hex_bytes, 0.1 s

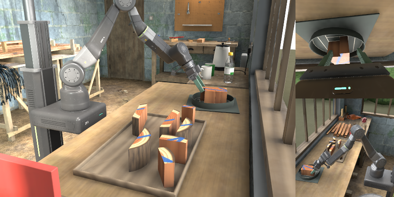R 281 328 1256, 55 82 -15, 26 1 97, 78. Base. Camera 402, 0 29 96, 100 0 0

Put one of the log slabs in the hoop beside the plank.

8008008008008008001DF800800800
